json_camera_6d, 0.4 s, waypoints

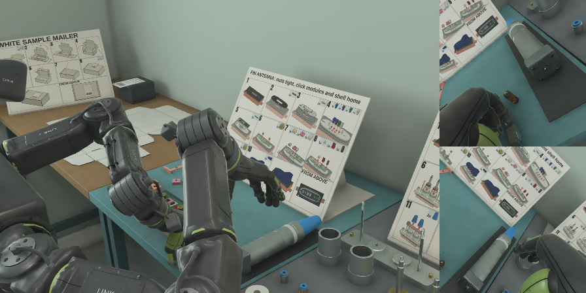R 45 119 950, 6 91 41, 68 -33 65, 96, tips 15 -12 123, 21 106 124, 4 106 125, -13 107 122, -28 104 102. L -62 239 1073, 6 92 39, -76 29 -58, 12, tips 17 -27 107, 18 -64 108, 6 -43 74, -10 -40 66, -22 -39 60. Base. Camera 641, -6 -92 -40
{"right": {"position": [0.045, 0.119, 0.950], "rotation": [-0.727, -0.239, 0.643, 0.684, -0.333, 0.650], "gripper": 0.096, "thumb": [0.015, -0.012, 0.123], "index": [0.021, 0.106, 0.124], "middle": [0.004, 0.106, 0.125], "ring": [-0.013, 0.107, 0.122], "little": [-0.028, 0.104, 0.102]}, "left": {"position": [-0.062, 0.239, 1.073], "rotation": [0.646, 0.265, -0.716, -0.761, 0.294, -0.578], "gripper": 0.012, "thumb": [0.017, -0.027, 0.107], "index": [0.018, -0.064, 0.108], "middle": [0.006, -0.043, 0.074], "ring": [-0.010, -0.040, 0.066], "little": [-0.022, -0.039, 0.060]}, "base": [0.000, 0.000, 0.000]}

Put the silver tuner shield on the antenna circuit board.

{"right": {"position": [0.045, 0.119, 0.950], "rotation": [-0.727, -0.238, 0.644, 0.684, -0.332, 0.650], "gripper": 0.096, "thumb": [0.015, -0.012, 0.123], "index": [0.021, 0.106, 0.124], "middle": [0.004, 0.106, 0.125], "ring": [-0.013, 0.107, 0.122], "little": [-0.028, 0.104, 0.102]}, "left": {"position": [-0.062, 0.239, 1.073], "rotation": [0.646, 0.265, -0.716, -0.762, 0.294, -0.578], "gripper": 0.009, "thumb": [0.017, -0.029, 0.106], "index": [0.018, -0.060, 0.107], "middle": [0.006, -0.043, 0.073], "ring": [-0.010, -0.040, 0.066], "little": [-0.021, -0.039, 0.060]}, "base": [0.001, 0.000, 0.000]}
